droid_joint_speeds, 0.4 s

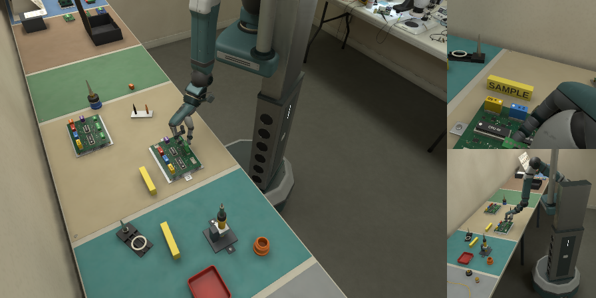R joints -87 48 124 -38 43, 54 521 70, -39 29 -87, 59 81 0, 0, tips 15 36 124, 16 58 125, 6 45 63. Torso joints 756. Base. Camera -426 1075 849, 33 -57 -75, -86 -51 1

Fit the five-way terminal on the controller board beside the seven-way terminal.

[-0.16, 0.17, -0.24, 0.08, 0.01, 1.00, 0.002, 0.003, -0.001, 0.000, 0.000, 0.000, 0.000, 0.000, 0.000, 0.000, 0.000, 0.000, 0.000]
